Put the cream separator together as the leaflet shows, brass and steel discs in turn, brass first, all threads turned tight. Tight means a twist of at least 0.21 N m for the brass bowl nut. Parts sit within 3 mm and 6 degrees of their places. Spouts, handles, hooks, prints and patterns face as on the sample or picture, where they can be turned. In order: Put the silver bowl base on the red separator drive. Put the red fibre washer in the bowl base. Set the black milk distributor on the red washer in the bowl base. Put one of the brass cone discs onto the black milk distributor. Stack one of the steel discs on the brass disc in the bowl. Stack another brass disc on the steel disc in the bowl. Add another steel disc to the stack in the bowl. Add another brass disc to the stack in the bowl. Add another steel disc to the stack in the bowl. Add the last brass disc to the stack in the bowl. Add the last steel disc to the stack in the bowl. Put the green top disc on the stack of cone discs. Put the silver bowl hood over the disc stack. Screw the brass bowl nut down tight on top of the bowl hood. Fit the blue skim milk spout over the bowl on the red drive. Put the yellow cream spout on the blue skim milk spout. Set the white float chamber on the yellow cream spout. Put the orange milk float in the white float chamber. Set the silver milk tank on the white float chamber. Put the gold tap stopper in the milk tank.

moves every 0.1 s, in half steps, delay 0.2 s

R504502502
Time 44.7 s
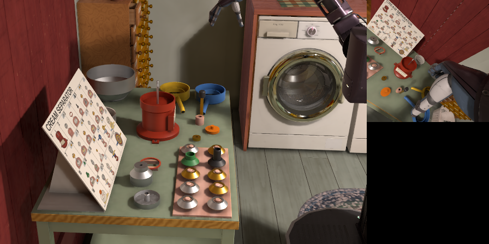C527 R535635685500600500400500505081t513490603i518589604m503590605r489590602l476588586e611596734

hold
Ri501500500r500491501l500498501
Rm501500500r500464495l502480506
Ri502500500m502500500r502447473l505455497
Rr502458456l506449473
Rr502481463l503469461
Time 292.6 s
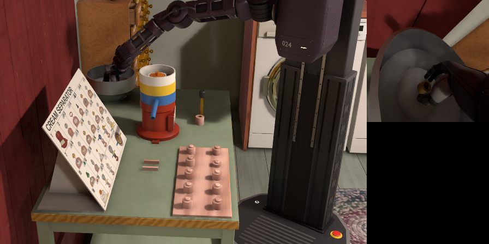C527 R426723745500600500439500579039t512514604i520565605m505565605r492534555l482533550e496639727

Rt500506500i500494500m500494500
R504498500t501506498i499499499m500498499r500500499
Rt502517495i498494498m500494497r500500498l500500498
Rt503525490i498489496m500490495r500500497
Rl501500498
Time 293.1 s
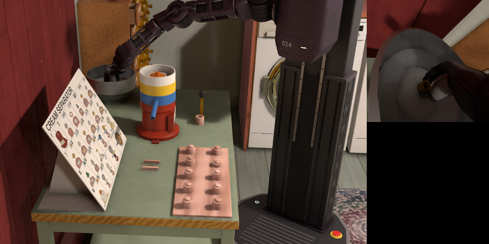C527 R426723745500600500439500579021t513523604i520555605m505556605r492534555l482533550e496639727

R504492498t502524490i498486496m500487495r500500498l501501498
R504474496500496498500r500500498
R505448492500488500500r500500498l500500498
R510420481500476500500r500500498l500500498
R517402465500466500500
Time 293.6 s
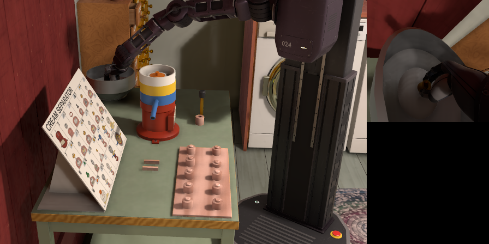C527 R426722744500600500438500579018t513525604i520555605m506556605r492534552l482534547e496637729

R524400454500462500500t502524491r500500498l500500498
R527404446500460500500
R529410440498460500500
R534414437498460500500r500501499l500501499
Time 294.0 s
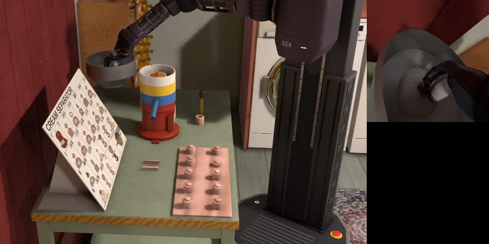C527 R429704738500600500423500564018t512525604i520555605m506556605r492534549l482534545e503626745

R538418435500460500500
R540422431500458498500
R542426429498458498500
R544432430498460498500i499488496r500501499
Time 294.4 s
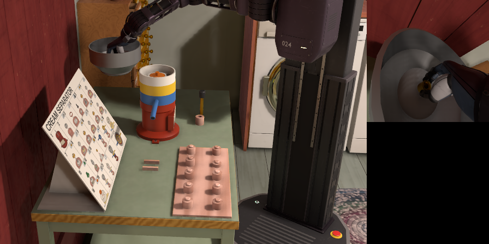C527 R435686726499600500408499539018t512524604i520554605m506556605r492534548l482534543e511623755

R548436428500460500500
R553440424500460498500
R557446423500458498500
R559454423498458498500
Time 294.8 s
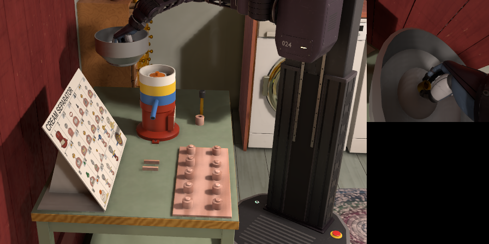C527 R444671712499600500401499511018t512525604i521554605m506556605r492535547l482535543e515622759

R563462421498460498500t505524490r499501500l500501500
R565470419500460498500
R567482419500458498500e483504487
R569490420498458498500e483506485
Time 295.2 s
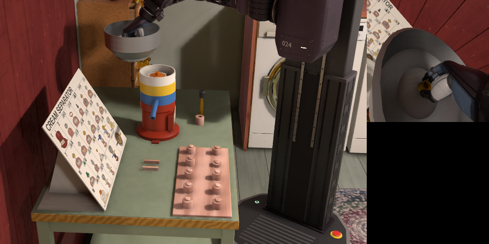C527 R456662696500600500402500482018t511525604i521554605m506556605r492536547l482535543e515621759

R567500421498460498500e482504480
R563508425500462500500
R552512436500468500500
R536510455500478500500
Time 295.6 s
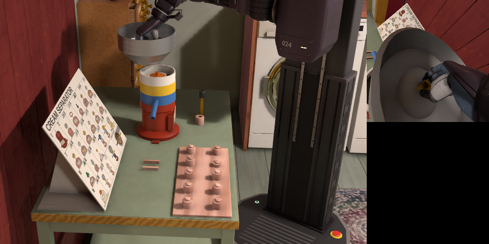C527 R470659680500600500411500454018t513525604i521554605m506556605r491536547l481536543e511622755

R520506476498488498500
hold
hold
R502498500
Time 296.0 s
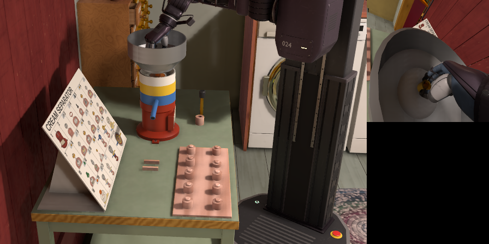C527 R477662670500600500420500439018t513525604i521554605m506556605r491536547l481536543e508622751

hold
hold
hold
R500498498
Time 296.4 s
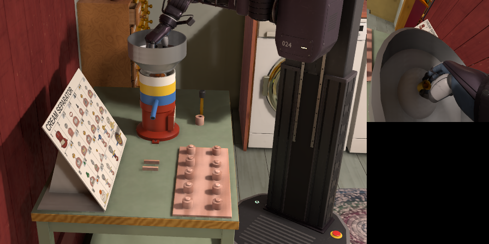C527 R478662670501600499421500439018t513525604i521554605m506556605r491536547l481536543e508622752

hold
hold
hold
R502498500
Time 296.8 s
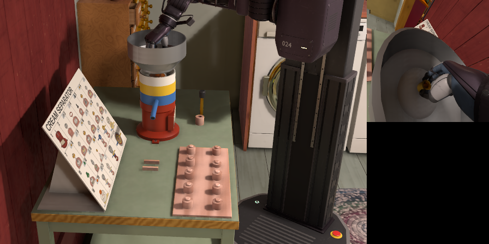C527 R477662670501600499421500439018t513525604i521554605m506556605r491536547l481536543e508622751

hold
Rt504524491i497487495
hold
hold
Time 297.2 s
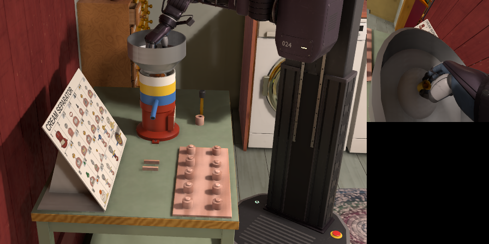C527 R477662670501600499421500439018t513525604i521554605m506556605r491536547l481536543e508622752

R502506498498500502500
R504516500496500504500
R504520500
R504518500
